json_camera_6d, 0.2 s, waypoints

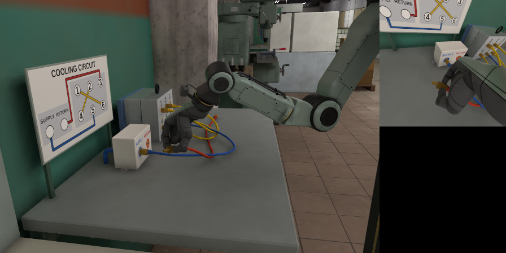R -51 77 908, -18 98 1, -59 -12 80, 5, tips 22 38 129, 24 69 130, 8 54 76, -14 52 67. Base. Camera 1277, -3 -95 -30
{"arm": {"position": [-0.051, 0.077, 0.908], "rotation": [-0.789, -0.143, -0.598, -0.587, -0.117, 0.801], "gripper": 0.005, "thumb": [0.022, 0.038, 0.129], "index": [0.024, 0.069, 0.130], "middle": [0.008, 0.054, 0.076], "ring": [-0.014, 0.052, 0.067]}, "base": [0.000, 0.000, 0.000]}

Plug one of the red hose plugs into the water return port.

{"arm": {"position": [-0.052, 0.060, 0.941], "rotation": [-0.866, -0.174, -0.469, -0.452, -0.127, 0.883], "gripper": 0.000, "thumb": [0.026, 0.059, 0.118], "index": [0.028, 0.051, 0.120], "middle": [0.008, 0.054, 0.076], "ring": [-0.014, 0.051, 0.068]}, "base": [0.000, 0.000, 0.000]}
